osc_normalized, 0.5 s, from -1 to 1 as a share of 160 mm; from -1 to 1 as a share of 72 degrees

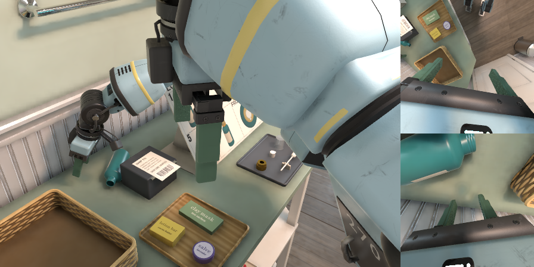R 640 -542 54, 32 -12 -94, 34 94 0, 50. L 430 -45 449, 0 0 -100, 0 100 0, 110. Base. Camera 502 266 664, -21 -81 -55, -97 24 2

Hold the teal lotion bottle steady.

[0.000, 0.000, 0.000, 0.000, 0.000, 0.000, 1.00, 0.000, 0.000, 0.000, 0.000, 0.000, 0.000, -1.00, 0.000, 0.000, 0.000]
